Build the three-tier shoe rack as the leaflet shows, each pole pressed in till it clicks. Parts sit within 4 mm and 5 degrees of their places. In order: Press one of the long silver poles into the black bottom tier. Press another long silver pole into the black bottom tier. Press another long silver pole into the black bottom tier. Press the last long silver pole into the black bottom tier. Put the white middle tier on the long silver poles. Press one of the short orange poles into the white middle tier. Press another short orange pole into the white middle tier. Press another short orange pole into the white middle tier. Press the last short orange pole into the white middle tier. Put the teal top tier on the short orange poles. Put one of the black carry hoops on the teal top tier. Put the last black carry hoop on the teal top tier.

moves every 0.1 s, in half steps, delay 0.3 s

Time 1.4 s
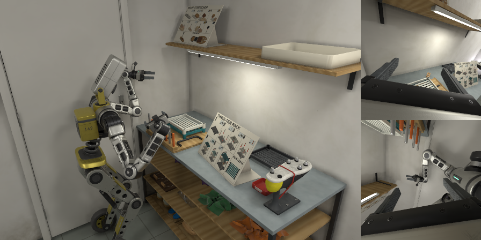C522 R459654636468507595414540468110e433706569 L450618761600507504504507400110e411682740

hold
R500496500 L500496500
R500486500e500486500 L500486500e500486500
R500472500e499472502 L500472500e500472500
R500460500e500460500 L500460500e500460500
R500450500e505454497 L500450500e502450504
R500450500e505452497 L500450500e502450504
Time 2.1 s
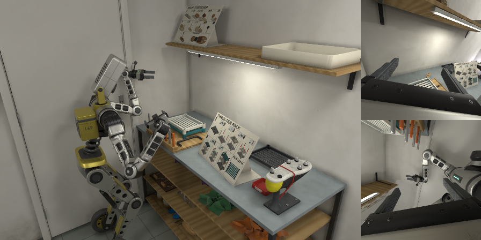C522 R459650636468507595414540468110e434703569 L450615761600507504504507400110e411679741

R500456500e503456500 L500456500e502456501
R500458500e499460502 L500460500e500460500
R500460500e499460502 L500458500e500460500
R500460500e499460502 L500458500e500458500
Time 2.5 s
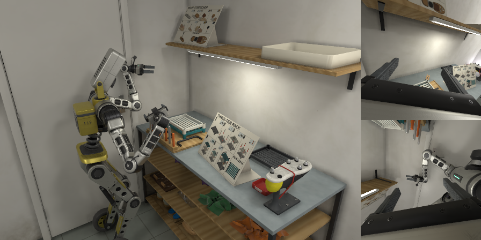C522 R459641636468507595414540468110e434695569 L450606761600507504504507400110e412671741

R500460500e499460502 L500460500e500460500
R500458500e500458500 L500458500e500458500
R500458500e498458499 L500458500e500458500
R500456500e500458500 L500458500e500458500
